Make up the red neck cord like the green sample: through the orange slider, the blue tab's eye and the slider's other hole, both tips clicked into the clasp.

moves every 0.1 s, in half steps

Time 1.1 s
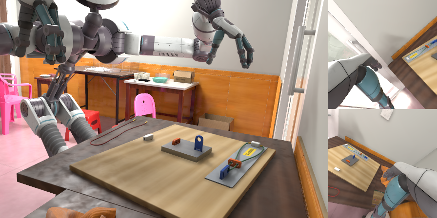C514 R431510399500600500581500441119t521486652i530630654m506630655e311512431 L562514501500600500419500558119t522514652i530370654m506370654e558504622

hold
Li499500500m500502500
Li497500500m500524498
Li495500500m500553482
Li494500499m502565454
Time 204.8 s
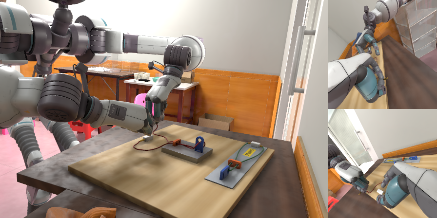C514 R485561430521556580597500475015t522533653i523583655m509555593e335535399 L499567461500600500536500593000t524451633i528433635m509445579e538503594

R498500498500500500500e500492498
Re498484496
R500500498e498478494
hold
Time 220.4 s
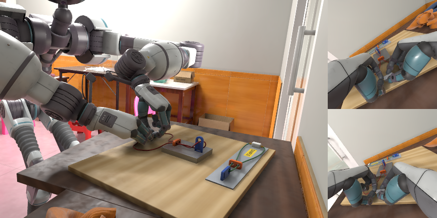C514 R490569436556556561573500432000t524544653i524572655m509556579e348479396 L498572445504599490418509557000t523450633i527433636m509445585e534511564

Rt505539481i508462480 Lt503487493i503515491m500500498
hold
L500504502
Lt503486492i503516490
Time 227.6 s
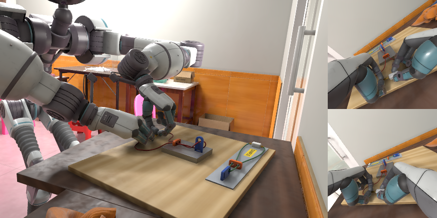C514 R491570436556556561573500432000t525544653i524572655m509557578e349479396 L502572449507600493416509554000t524452633i528434635m509444579e535510567

L496500496
L496500496
L496500494
L494500494i501505497
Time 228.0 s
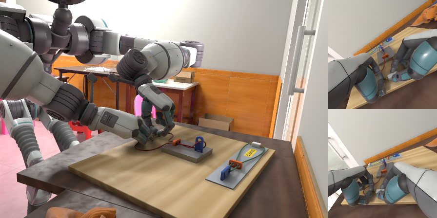C514 R491570436556556561573500432000t525544653i524572655m509557578e349479396 L501572448507600493416509553000t524452633i528434635m509444579e535510566

L494500494
L492500493
hold
hold
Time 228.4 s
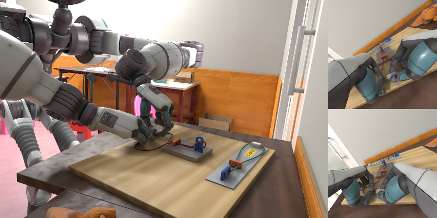C514 R490570436556556561573500432000t525544653i524572655m509557578e348479396 L500572448507600493416509553000t524452633i528433635m509444579e535510565

hold
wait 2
Lt502490496i502510494m500501502
Lt503483491i504517488
L498502498t504480489i505520486
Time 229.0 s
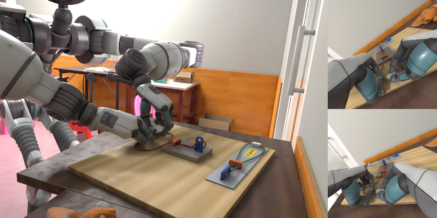C514 R490570436556556561573500432000t525544653i524572655m509557578e348479396 L500572448507600493416509553000t524451633i528433635m509445580e535510565

L496502496500496500500t504479488i505521485m500500499e500494494
L496502496500492500500t504478487i504520486
L494500494500490500500i505521486
L492502493500490500500t505478486
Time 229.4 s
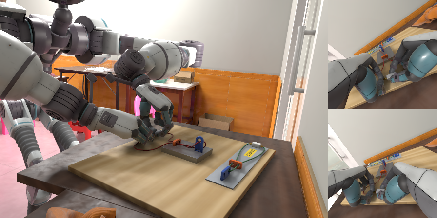C514 R490570436556556561573500432000t525544653i524572655m509557578e348479396 L500572447507600493414509550000t523450633i528434635m509445580e534510563

L492502493500490500500
L492502493502492500500
hold
L494502494500498500500
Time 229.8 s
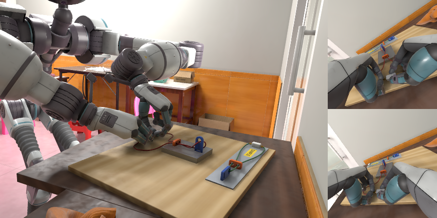C514 R490570436556556561573500432000t524544653i524572655m509557578e348479396 L499572447507600494411509545000t522450633i528434635m509445579e533510560

hold
hold
hold
L492502493502498498500
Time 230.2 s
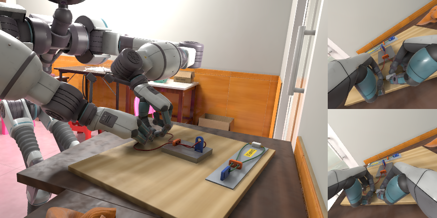C514 R490569436556556561573500432000t524544653i524572655m509557578e348479396 L499572447507600493411509544000t521450633i528434635m509445579e533511560

L491502491502496498500
L491502489500494500500
L491502489500494500500
L489502489500494500500
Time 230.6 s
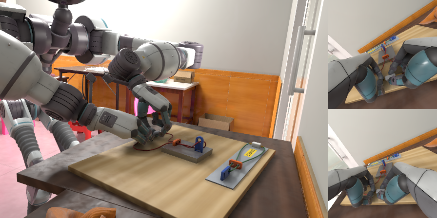C514 R490569436556556561573500432000t524544653i524572655m509557578e348479396 L498572446507600494409509541000t520450633i528434635m509445579e533511558

L489502489500494500500
hold
hold
hold
L491502491
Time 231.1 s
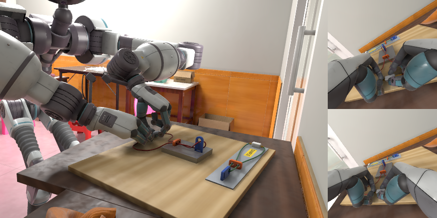C514 R490569435556556561573500432000t524544653i524572655m509557578e347479396 L498572446507600494408509538000t519449633i528434635m509445579e532512556

L489502489502500498500
L487502487502498498500
L485502487500498500500
L485502487500498500500
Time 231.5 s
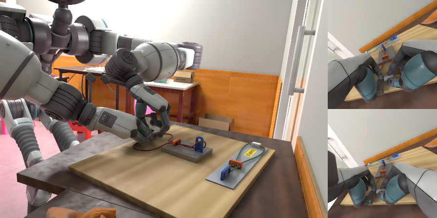C514 R490569435556556561573500432000t524544653i524572655m509557578e347479396 L497572445508600494407509536000t519449633i528434635m509445579e531512554

L489502489500498500500
L489502489
Le495492486
hold
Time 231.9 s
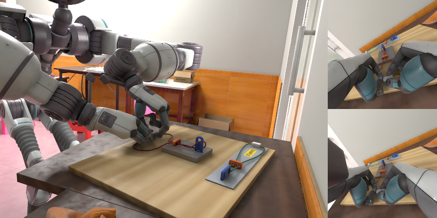C514 R490569435556556561573500432000t524544653i524572655m509557578e347479396 L497572444507600494407509534000t518449633i528435634m509445579e531512553

hold
L489500491
hold
Rt503539481 L487500489
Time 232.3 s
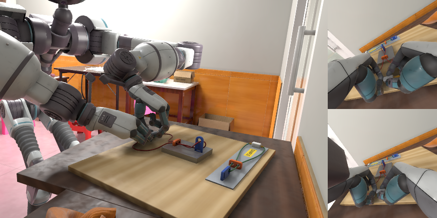C514 R490569435556556561573500432000t523544653i524572655m509557578e347479396 L497572444508600494407509534000t518449633i528435634m509445579e531511552

L487502489
hold
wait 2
L492502495
L498502500
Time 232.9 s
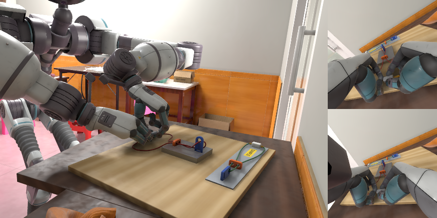C514 R489569435556556561573500432000t523545653i524572655m509557578e347479396 L497572444508600494406509534000t518449633i528435634m509445579e531512552

L502502504
L505502508
hold
L502502504
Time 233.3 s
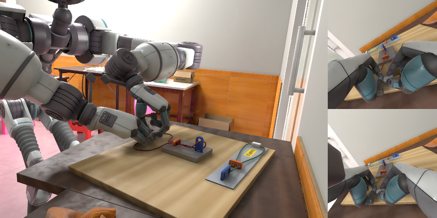C514 R490569436556556561573500432000t523545653i524572655m509557578e348479396 L497572445507600494407509535000t519449633i528437634m509445579e531512554

hold
hold
Lt509478485m500499499
Lt505488493i502510494
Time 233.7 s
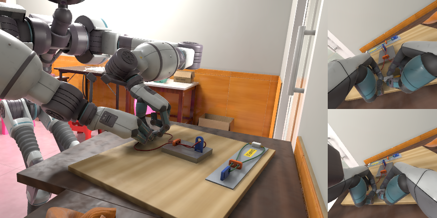C514 R490569436556556561573500432000t523545653i524572655m509557578e348479396 L498572445508600494407509535000t518449633i528436634m509444579e532512554

Lt501500500i500501500m500501500
Lt500501500i500499500m500501501
Lt500501500
Lt502503500i499496501m500501505
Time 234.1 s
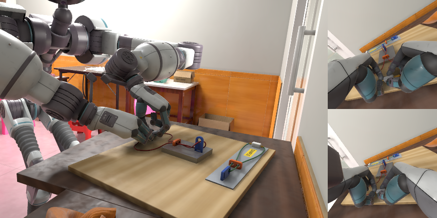C514 R490569436556556561573500432000t523545653i524573655m509557578e348479396 L497572445508600494407509535000t518450633i528436634m509445579e532512554

Lt502504500i499496501
Lt503506500i498491501m500500506
Lt503507500i498488501m500500506
Lt503505500i499490501m499500507
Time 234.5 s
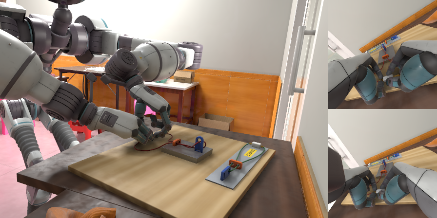C514 R490569436556556561573500432000t523545653i524573655m509557578e348479397 L497573445508600494407509535000t521455633i527428635m509446586e531512554

Li500497501
Li500502500m500500503
hold
Lm500500501
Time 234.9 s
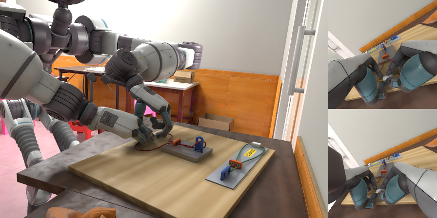C514 R490569436556556561573500432000t523545653i524573655m509557578e348479396 L497573445508600494407509535004t523459633i526424635m508446592e531512554

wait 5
L504500502500504500500t501500500
L509498509502510498500
L517498513502516498500
L519498515502520498500
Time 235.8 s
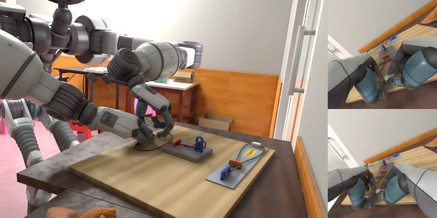C514 R490569436556556561573500432000t523545653i524573655m509557578e348479396 L499572447508600495409510541004t524459633i526424635m508446592e533511558

L521498518502520500500e513486545
L517498515502518500500e511482539
L511498511500514500500e508490531
L506500504
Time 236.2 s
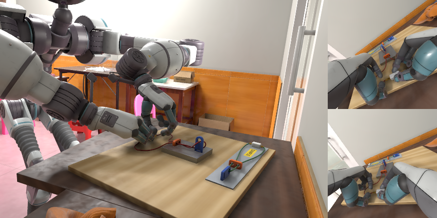C514 R490569436556556561573500432000t523545653i524573655m509557578e348479396 L502572450508600495415510552004t524459633i526424635m508446592e535508565

L502500500500502500500
hold
hold
L502500500
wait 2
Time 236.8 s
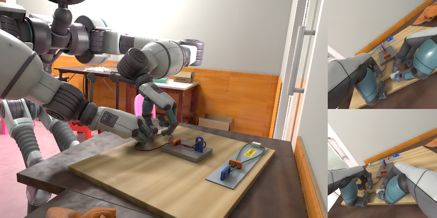C514 R490569436556556561573500432000t523545653i524573655m509557578e348479396 L503572450508600495416510553004t524459633i526424635m508446592e535508566

hold
L496504496500498500500t500497500i501503500
L492506493500496500500t500495500i501505500
L492506493
Lt500496500i500505500
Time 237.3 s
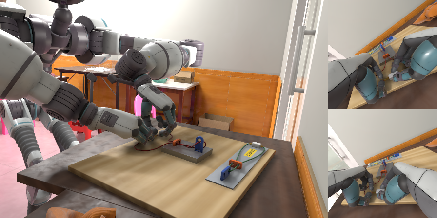C514 R490569436556556561573500432000t523545653i524572655m509557578e348479396 L501572449508600495415510552000t524455633i527428635m508446592e534509564

Lt500497500i500505500
Lt500496500i501505500
Lt500496500
Lt500496499i501505499
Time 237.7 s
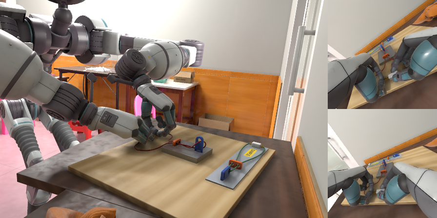C514 R490569436556556561573500432000t523545653i524573655m509557578e348479396 L501572449508600495415510552000t524452634i528433636m508446592e534509564

Lt500495499i500505499
hold
L498500498t500496498i500504498
L496500494t502486492i503513492m500500497
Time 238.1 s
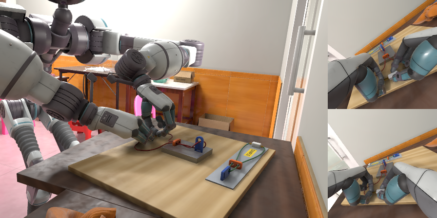C514 R490569436556556561573500432000t523545653i524573655m509557578e348479396 L501572449508600495415510552000t524451634i528435636m508446592e534509564

L495502492t504478486i505520485m500500496
L493502491t504475483i505523482m500500496
L491500489m500500496
L489500487t504478486i505521485m500500496
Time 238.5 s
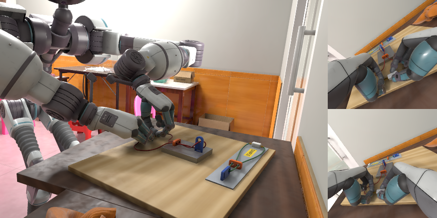C514 R490569436556556561573500432000t523545653i524573655m509557578e348479396 L501573448508600495415510551000t524449634i528436636m508446587e534509563

L487500487t503480488i504519487m500500496
L487500487t503483489i504517489m500500496
Lt502485491i503515490m500499497
L491500489t503485490m500499499
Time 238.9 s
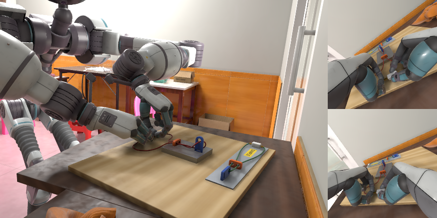C514 R490569435557556561573500432000t523545653i524573655m509557578e347479396 L500573447508600495415510551000t523449635i528435636m509446582e534510561

Lt503484490
Li503516489
Lt504483489i503517489
hold
Lt505482488i504518488
L494500496
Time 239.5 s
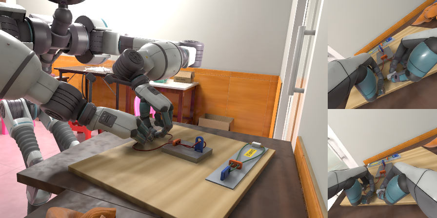C514 R490569435557556561573500432000t523545653i524573655m509557578e348479396 L500572447508600495415510551000t522449635i528435636m509445582e534510561

L498500500
L502500504t505480487i504519487m500500499
L505500508
L505500508t504484490i503516489
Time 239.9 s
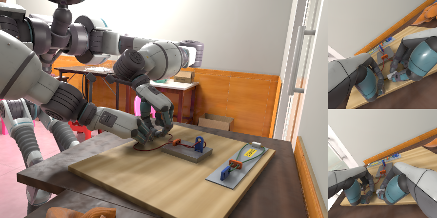C514 R490569436556556561573500432000t523545653i524573655m509557578e348479396 L501572448508600495415510551000t522449634i528436636m509445582e534510563

Lt504486491i503514491m500500501e502494504
L502502502t503489493i502511493m500500502
Lt502492495i501509495
Lt502494497i501506497m500500502
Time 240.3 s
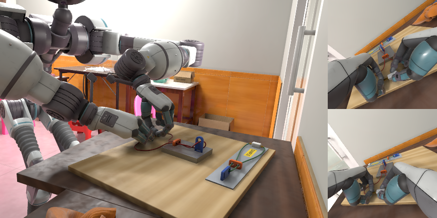C514 R490569436556556561573500432000t523545653i524573655m509557578e348479397 L501572448508600495415510552000t522450634i528436636m509445583e534509563

Lt502495497i501505497m500501502
Lm500501503
Rt502530488i506470487
Rt500510497i502489497 Lt502501498i500498498m500500503
Rt500499500i500500499 Lt502511501i499487500m500500503
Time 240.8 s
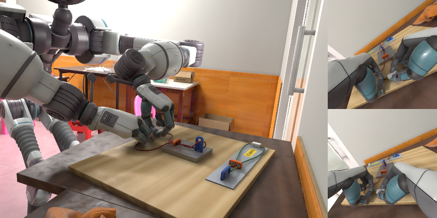C514 R491569436556556561573500432000t523544653i524573655m509557578e348479396 L501572448508600495415510551000t522450634i528435635m509446587e534509563

Ri500500499 Lt502519500i498479500m500498504
Rt499499500i500500499 Lt501517500i498482500m500500503
Rt499499500 Lm500500504
Rt499497500i500501500
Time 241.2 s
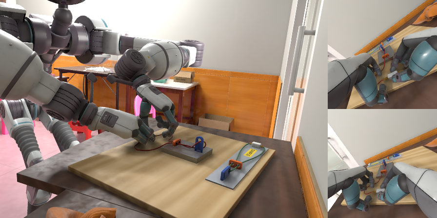C514 R491569436556556561573500432002t524543653i524576655m509557578e349479396 L501573449508600495415510551019t524469633i526414635m509446591e534509563

Rt498491500i499506500m500498503
Rt497486500i498510500m500500505
Rt497482500i498515500m500499506
Rt496483500i498515500m500497506
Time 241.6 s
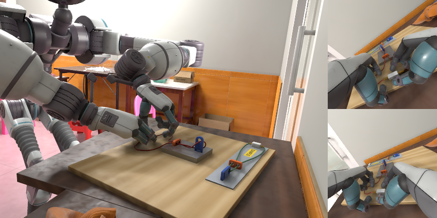C514 R491569436556556561573500432017t523532652i523584654m509556583e349479396 L501572449508600495415510551020t524470633i526414635m509446593e534509563

Rt496487500i498512500m500499508
Rt498495501i499509500m500500507
Rt501504501i499507500m500501505
Rt502507500i499505500
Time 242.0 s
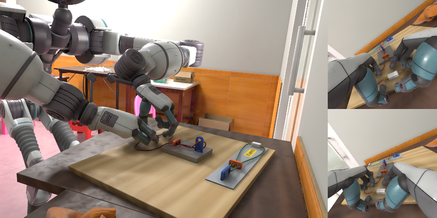C514 R490569437556556561573500432031t520522653i522593654m509554592e348479396 L501572449508600495415510552020t524470633i526414635m509446593e534509563

Rt501506500i499503501
R500500498t500502500i498505501 L500498500
R500488498t500501500i499499501m500500501 L502484502
R498474496t500501500i500496500 L506470504
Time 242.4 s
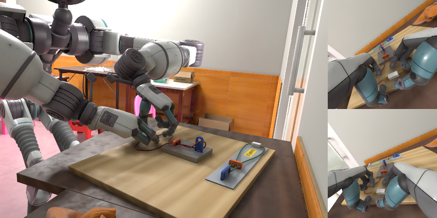C514 R490569436556556561573500432027t521527653i521595655m509554592e348479397 L501572449508600495415510552020t524470633i526414635m509446593e534509564

R495460492i501494500 L507458515498500502500
R489452487t501511498i502489498m500500499 L508454527496502506500e509476541
R482438477502498500500t502525494i503477494m500500496 L512444549493504510500e515472575
R474426468502498498500t500498500i500501500m499500500 L519436568491506513500e516474607
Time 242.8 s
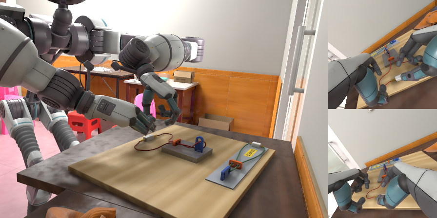C514 R488559434556556561574500432007t522539651i524579652m509554591e343472398 L503562454505600492415508552020t524470633i526414635m509446593e536504572

R471416462502498498500t499489502 L520428578489508517500e513478629
R471418464502498498500i498512503m500500502 L520426582489510519500e506482637
R476432468502498498500 L520426580489510519500e498482636
R482456477 L521434574489508517500e491486624
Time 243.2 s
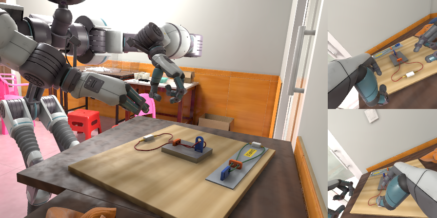C514 R483545427556554563574500433022t521529653i522588655m508554593e330467401 L506549468494599485417504556020t524470633i526414635m509446593e538500599

R493474485 L516444557491506513500e489484599
L511464541493504510500
L507482521498502506500
R500502500 L504494506
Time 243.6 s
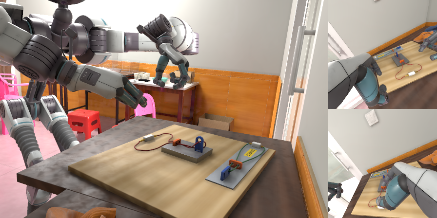C514 R482540425556553563575500433023t521528653i522588655m509554593e328466401 L508539479485597479419501559020t524470633i526414635m509446593e536498614

hold
hold
hold
hold
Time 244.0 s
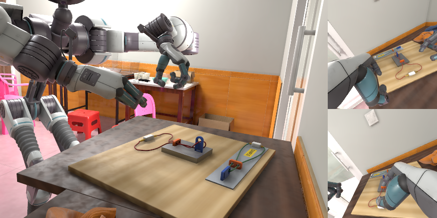C514 R481540425556553563575500433023t521528653i522588655m509554593e327466401 L508539478485597479419500559020t524470633i526414635m509446593e536498614

hold
hold
hold
hold
